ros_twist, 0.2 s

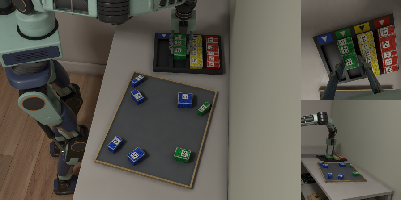R 563 -89 45, 0 0 -100, 95 -31 0, 49. Base. Camera 113 -1249 1288, 17 59 -79, 97 -25 2

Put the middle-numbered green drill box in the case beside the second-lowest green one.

twist: {linear: {x: -0.001, y: -0.001, z: -0.003}, angular: {x: 0.03, y: -0.03, z: 0.00}}
gripper: {position: 0.064}
cmd_vel: {linear: {x: 0.000, y: 0.000}, angular: {z: 0.00}}
